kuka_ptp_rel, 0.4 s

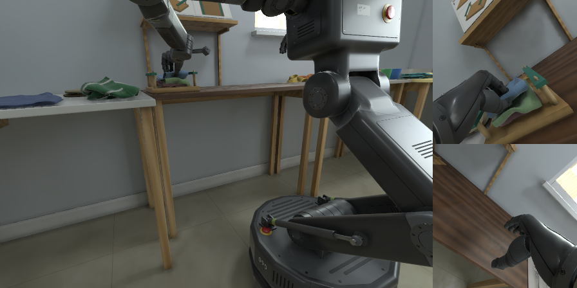R joints 142 63 -123 137 -121 63 -102, 460 -209 954, 21 2 -98, 97 9 21, 83, tips 15 -2 125, 21 96 125, 4 96 125, -13 96 122, -27 93 108. L joints 62 92 -77 124 -18 -34 106, 511 395 862, 63 1 -78, -78 -1 -63, 0, tips 16 -37 125, 23 -52 126, 5 -51 126, -13 -48 122, -28 -49 110. Torso joints 186. Base. Camera -452 625 848, 87 -38 -32, -41 -91 -3

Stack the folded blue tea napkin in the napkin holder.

L: PTP_REL {A1 -0.20, A2 0.01, A3 -0.19, A4 0.37, A5 -0.49, A6 -0.45, A7 0.34}
